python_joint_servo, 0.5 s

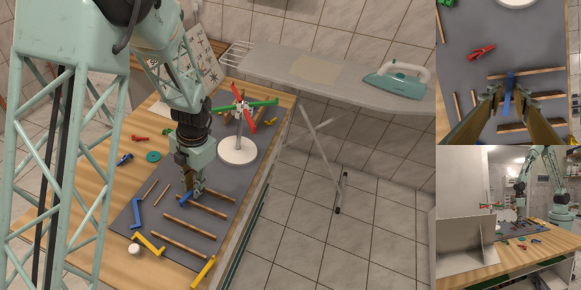R joints 5 29 123 1 29 21, 640 -46 898, -2 1 -100, -45 -90 0, 29. Torso joints 60. Base. Camera 70 -247 1726, 68 15 -72, 24 -97 3
arm.servo_j([0.079, 0.515, 2.143, 0.012, 0.500, 0.372])
arm.gripper.move(0.029)
torso.move(0.060)
base.move(0.000, 0.000, 0.000)

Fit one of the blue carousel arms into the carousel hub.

arm.servo_j([0.079, 0.519, 2.147, 0.012, 0.489, 0.371])
arm.gripper.move(0.000)
